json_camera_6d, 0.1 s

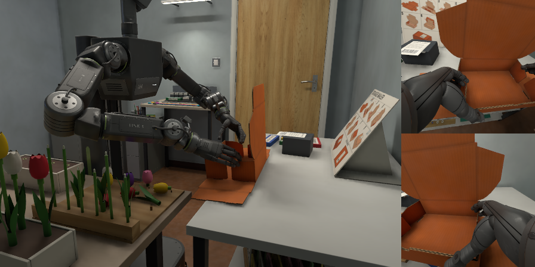R 72 81 956, 44 54 72, 86 -1 -51, 81, tips 18 -23 96, 18 100 97, 6 102 97, -11 101 96, -23 94 81. L 116 23 1145, -23 85 -48, -97 -19 13, 70, tips 13 2 104, 17 -81 105, 3 -81 105, -10 -81 102, -23 -82 89. Base. Camera 413, 0 -97 -23
{"right": {"position": [0.072, 0.081, 0.956], "rotation": [0.271, -0.843, 0.465, 0.858, -0.007, -0.514], "gripper": 0.081, "thumb": [0.018, -0.023, 0.096], "index": [0.018, 0.100, 0.097], "middle": [0.006, 0.102, 0.097], "ring": [-0.011, 0.101, 0.096], "little": [-0.023, 0.094, 0.081]}, "left": {"position": [0.116, 0.023, 1.145], "rotation": [-0.021, -0.496, -0.868, -0.973, -0.188, 0.131], "gripper": 0.070, "thumb": [0.013, 0.002, 0.104], "index": [0.017, -0.081, 0.105], "middle": [0.003, -0.081, 0.105], "ring": [-0.010, -0.081, 0.102], "little": [-0.023, -0.082, 0.089]}, "base": [0.000, 0.000, 0.000]}

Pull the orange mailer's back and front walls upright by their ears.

{"right": {"position": [0.073, 0.085, 0.957], "rotation": [0.270, -0.844, 0.464, 0.857, -0.008, -0.515], "gripper": 0.081, "thumb": [0.013, -0.025, 0.094], "index": [0.018, 0.101, 0.096], "middle": [0.003, 0.103, 0.097], "ring": [-0.011, 0.098, 0.098], "little": [-0.023, 0.094, 0.081]}, "left": {"position": [0.113, 0.017, 1.145], "rotation": [-0.046, -0.492, -0.869, -0.978, -0.153, 0.139], "gripper": 0.071, "thumb": [0.013, 0.002, 0.104], "index": [0.017, -0.081, 0.105], "middle": [0.003, -0.080, 0.106], "ring": [-0.010, -0.081, 0.102], "little": [-0.023, -0.082, 0.089]}, "base": [0.000, 0.000, 0.000]}
